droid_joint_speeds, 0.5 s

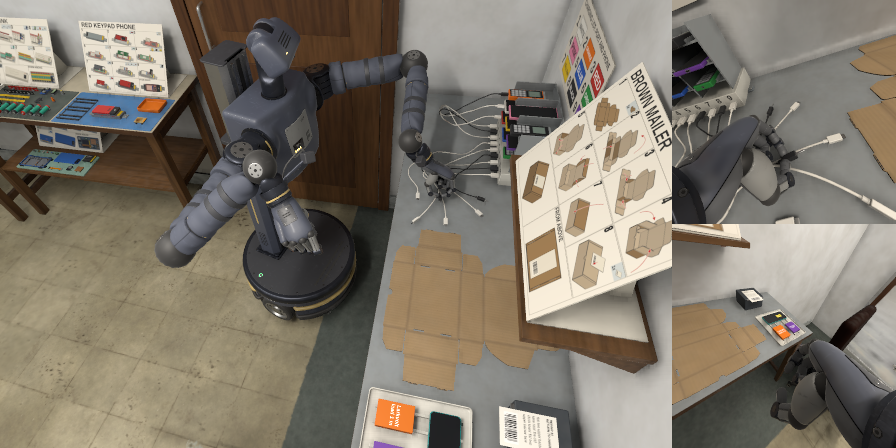R joints 79 86 -35 125 -101 104 -98, 419 -399 1040, 24 24 -94, 71 -70 0, 13, tips 17 28 106, 17 67 108, 6 43 74, -10 40 66, -22 39 60. L joints 99 32 -109 108 -130 70 -59, 589 81 800, 15 -30 -94, -89 -46 0, 0, tips 17 -34 107, 19 -54 110, 7 -45 63, -10 -43 56, -22 -41 51. Torso joints 521. Base. Camera 768 -862 1804, -34 54 -77, 88 46 -6

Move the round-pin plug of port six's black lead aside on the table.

[0.00, 0.00, 0.00, 0.00, 0.00, 0.00, 0.00, 0.86, 0.000, 0.000, 0.000, 0.000, 0.000, 0.000, 0.000, 0.000, 0.000, 0.000, 0.000, 0.000, 0.000, 0.000, 0.000, -0.06, -0.11, -0.03, -0.10, -0.07, -0.24, -0.09, 1.00, 0.000, 0.000, 0.000, 0.000, 0.000, 0.000, 0.000, 0.000, 0.000, 0.000, 0.000, 0.000, 0.000, 0.000, 0.000, -0.001, 0.000, 0.000, 0.000]
